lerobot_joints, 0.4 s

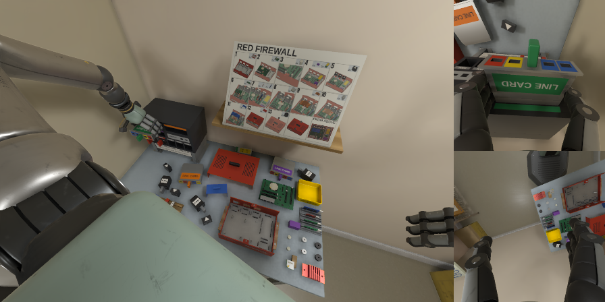R joints 152 53 -126 131 -81 37 70, 384 -270 1329, 0 0 -100, 0 100 0, 126, tips 0 -75 145, 23 74 147, 0 74 147, -23 74 147. L joints -6 115 -38 91 -29 18 25, 401 705 1111, 26 7 -96, -27 96 0, 113, tips 0 65 146, 23 -65 147, 0 -65 147, -23 -65 147. Torso joints 931. Base. Camera 119 46 1654, 53 36 -77, 56 -83 0
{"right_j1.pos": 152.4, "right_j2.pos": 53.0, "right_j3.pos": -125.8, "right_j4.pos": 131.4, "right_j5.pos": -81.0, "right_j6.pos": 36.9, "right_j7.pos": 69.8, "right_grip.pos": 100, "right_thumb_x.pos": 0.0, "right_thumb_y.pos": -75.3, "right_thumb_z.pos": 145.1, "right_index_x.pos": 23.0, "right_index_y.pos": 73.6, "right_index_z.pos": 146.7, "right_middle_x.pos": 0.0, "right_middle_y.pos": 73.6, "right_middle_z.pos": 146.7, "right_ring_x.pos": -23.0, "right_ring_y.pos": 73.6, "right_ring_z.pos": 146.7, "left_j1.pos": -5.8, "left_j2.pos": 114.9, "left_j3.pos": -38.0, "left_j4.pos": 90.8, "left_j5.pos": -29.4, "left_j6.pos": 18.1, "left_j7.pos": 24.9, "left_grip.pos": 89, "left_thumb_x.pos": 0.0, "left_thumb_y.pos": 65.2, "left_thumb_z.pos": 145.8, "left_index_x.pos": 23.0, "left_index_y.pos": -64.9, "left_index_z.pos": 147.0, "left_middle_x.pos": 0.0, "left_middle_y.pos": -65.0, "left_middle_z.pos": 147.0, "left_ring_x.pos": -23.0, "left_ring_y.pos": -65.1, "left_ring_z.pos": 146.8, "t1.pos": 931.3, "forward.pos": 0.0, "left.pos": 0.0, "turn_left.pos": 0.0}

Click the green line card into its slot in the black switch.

{"right_j1.pos": 152.4, "right_j2.pos": 53.0, "right_j3.pos": -125.8, "right_j4.pos": 131.4, "right_j5.pos": -81.0, "right_j6.pos": 36.9, "right_j7.pos": 69.8, "right_grip.pos": 100, "right_thumb_x.pos": 0.0, "right_thumb_y.pos": -75.3, "right_thumb_z.pos": 145.1, "right_index_x.pos": 23.0, "right_index_y.pos": 73.6, "right_index_z.pos": 146.8, "right_middle_x.pos": 0.0, "right_middle_y.pos": 73.6, "right_middle_z.pos": 146.8, "right_ring_x.pos": -23.0, "right_ring_y.pos": 73.6, "right_ring_z.pos": 146.8, "left_j1.pos": -5.8, "left_j2.pos": 114.9, "left_j3.pos": -38.0, "left_j4.pos": 90.8, "left_j5.pos": -29.3, "left_j6.pos": 18.2, "left_j7.pos": 24.9, "left_grip.pos": 80, "left_thumb_x.pos": 0.0, "left_thumb_y.pos": 65.5, "left_thumb_z.pos": 146.6, "left_index_x.pos": 23.0, "left_index_y.pos": -65.9, "left_index_z.pos": 147.0, "left_middle_x.pos": 0.0, "left_middle_y.pos": -65.9, "left_middle_z.pos": 147.0, "left_ring_x.pos": -23.0, "left_ring_y.pos": -66.0, "left_ring_z.pos": 146.8, "t1.pos": 931.3, "forward.pos": 0.1, "left.pos": 0.0, "turn_left.pos": 0.0}
